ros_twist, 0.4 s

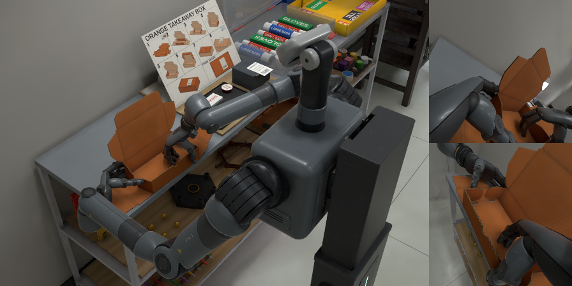R 539 -70 825, -22 -5 -97, 87 44 -22, 57, tips 18 7 123, 27 80 124, 6 82 123, -15 76 121. L 615 97 851, -25 -96 -12, -97 25 3, 96, tips 17 12 122, 29 -106 123, 6 -106 125, -18 -106 121. Base. Camera -379 866 2002, 49 -59 -65, -78 -62 -2

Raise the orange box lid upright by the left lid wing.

right_twist: {linear: {x: 0.000, y: 0.000, z: 0.000}, angular: {x: 0.00, y: 0.00, z: 0.00}}
right_gripper: {position: 0.058}
right_thumb: {thumb_x: 0.000, thumb_y: 0.000, thumb_z: 0.000}
right_index: {index_x: 0.000, index_y: 0.000, index_z: 0.000}
right_middle: {middle_x: 0.000, middle_y: 0.000, middle_z: 0.000}
right_ring: {ring_x: 0.000, ring_y: 0.000, ring_z: 0.000}
left_twist: {linear: {x: -0.006, y: -0.017, z: 0.028}, angular: {x: 0.02, y: 0.08, z: -0.01}}
left_gripper: {position: 0.096}
left_thumb: {thumb_x: 0.000, thumb_y: 0.000, thumb_z: 0.000}
left_index: {index_x: 0.000, index_y: 0.000, index_z: 0.000}
left_middle: {middle_x: 0.000, middle_y: 0.000, middle_z: 0.000}
left_ring: {ring_x: 0.000, ring_y: 0.000, ring_z: 0.000}
cmd_vel: {linear: {x: 0.000, y: 0.000}, angular: {z: 0.000}}
